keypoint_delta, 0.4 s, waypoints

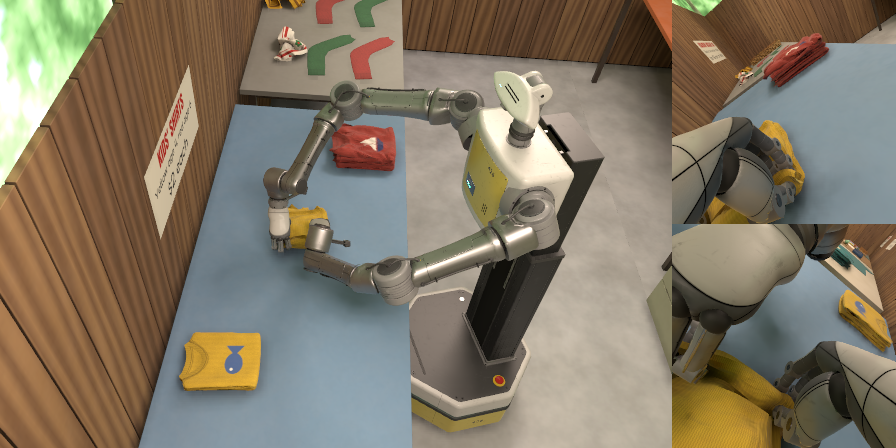R -109 1573 1322, -1 99 14, 3 14 -99, 0, tips 19 48 129, 30 63 134, 7 66 135, -11 62 132. L 21 1571 1325, 0 99 14, 4 14 -99, 1, tips 19 -48 129, 27 -65 134, 6 -66 134, -12 -63 132. Base. Camera 1590, 3 74 67, 100 -4 0

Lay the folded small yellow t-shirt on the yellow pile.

R500502504500501495500500504t504532482i492476489m499484493r500497500 L500502504500500504501501495t503469482i495525489m499513495r500502499 B500500500
